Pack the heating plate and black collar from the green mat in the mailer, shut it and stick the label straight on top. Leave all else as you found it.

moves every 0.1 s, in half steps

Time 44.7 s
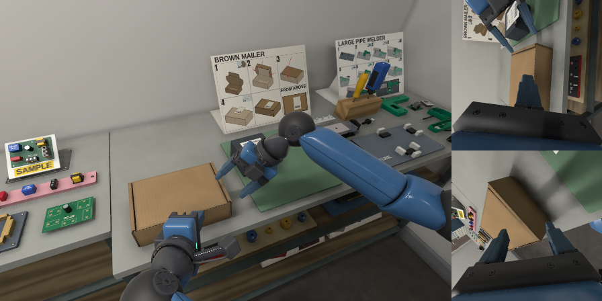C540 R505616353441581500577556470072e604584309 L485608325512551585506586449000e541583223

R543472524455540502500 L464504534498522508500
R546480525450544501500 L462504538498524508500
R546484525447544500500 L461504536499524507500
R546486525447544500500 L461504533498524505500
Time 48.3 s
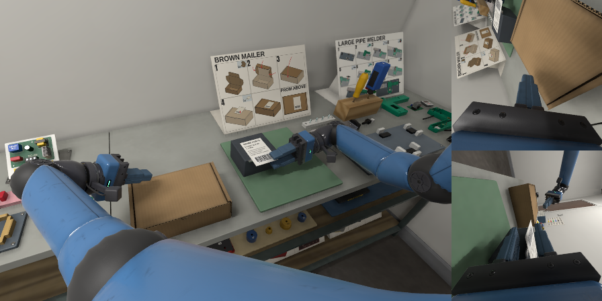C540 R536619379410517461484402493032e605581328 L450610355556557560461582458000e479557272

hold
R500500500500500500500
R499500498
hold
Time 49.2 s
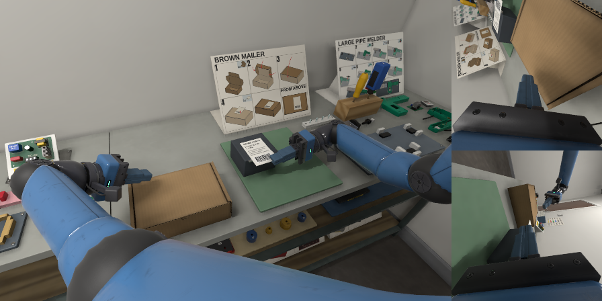C540 R536617379410517460484402493000e605581328 L450610355556557560461582458000e479557272

R497456506
R495456503
R479460491
R460466479502500499500
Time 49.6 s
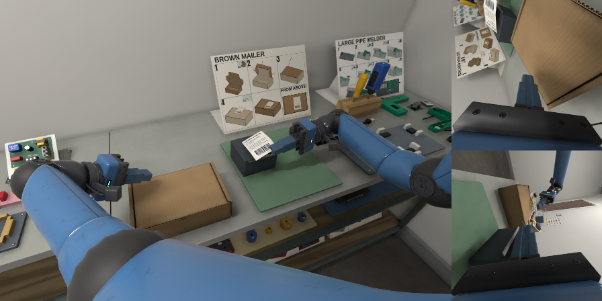C540 R533608379410518461483402493000e605582326 L450610355556557560461582458000e479557272

R439472461
R422478448501500497500
R414482441
R413488439501502497500
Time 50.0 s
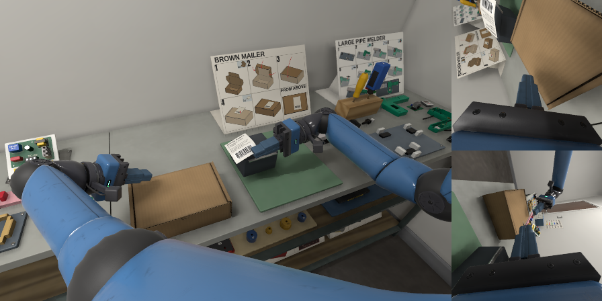C540 R517603368410520461481402492000e603583319 L450610355556557560461582458000e479557272

R413492439501502497500
R413494439501502497500
R413496439
R415498440502502499500
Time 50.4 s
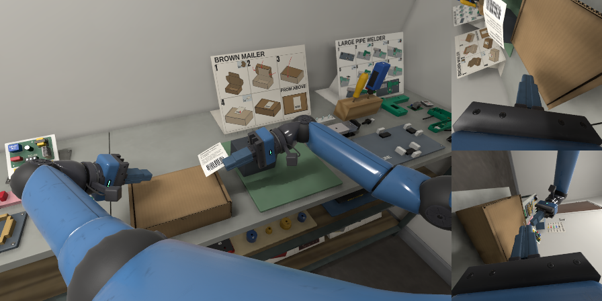C540 R498602354410522462479403492000e601583315 L450610355556557560461582458000e479557272

R423502445502502496500
R437508453
R460514470500502500500
R483518487500502500500
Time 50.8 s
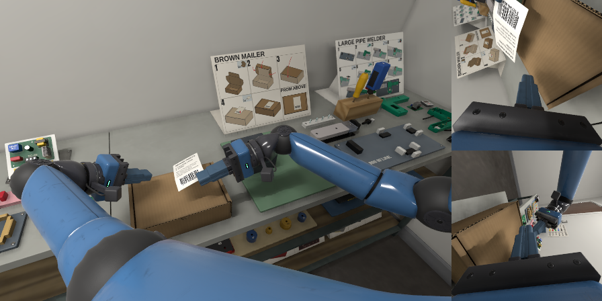C540 R484603344410524463477403491000e598583315 L450610355556557560461582458000e479557272

R496512498
hold
R500500500
hold
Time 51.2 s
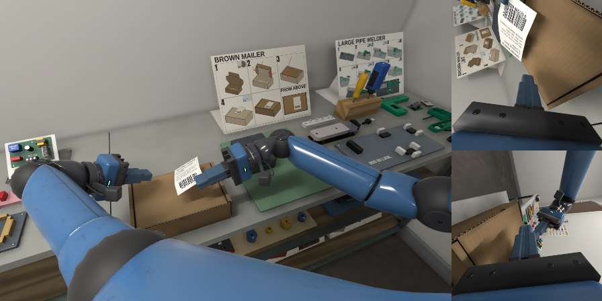C540 R483605344410524464477403491000e598583315 L450610355556557560461582458000e479557272

R499502498 L504500500
R500514496500502500500 L522506506500502500500
R502528495 L540512514
R502534495 L549514518500502500500
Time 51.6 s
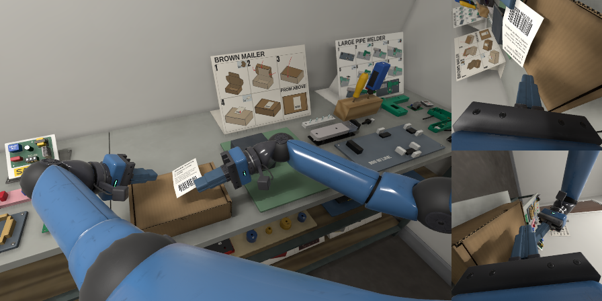C540 R483608343410524464477403491000e598583314 L455612356556557560461582458000e482560272

R502534495502502499500 L550514520500502500500
R502530495 L548518519
R502526495 L541522516
R502522495 L535524513
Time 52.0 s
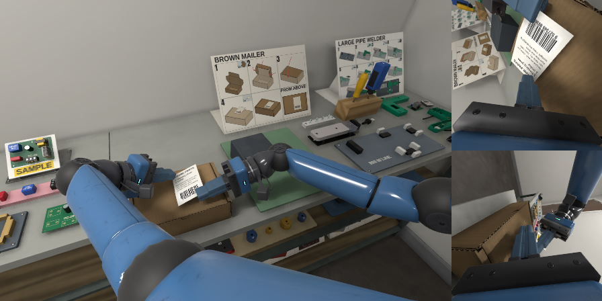C540 R483615342410525465477403491000e598583314 L465616361557557559460582459000e488563272

R501520497 L528526509
R501512497 L516524505
L504520500
hold
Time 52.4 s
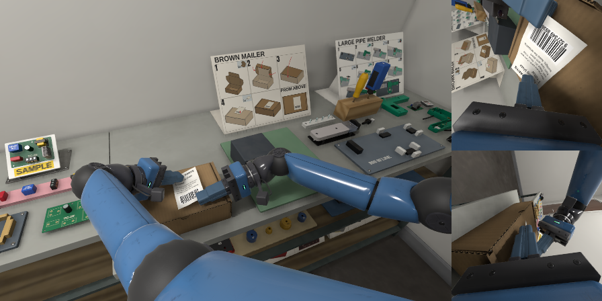C540 R483618341409525466477403491000e598583314 L469619362557557560460582460000e489564273

R500500500
L502516499
hold
R500498500500500500514
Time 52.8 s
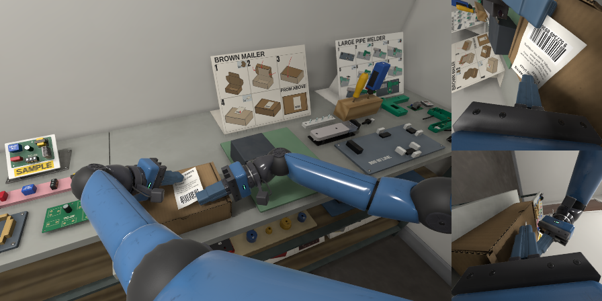C540 R483618341409525466477403491000e597583314 L469619362557556560461583460000e489564273

R500496500
R500494500
R501492502
R503492501
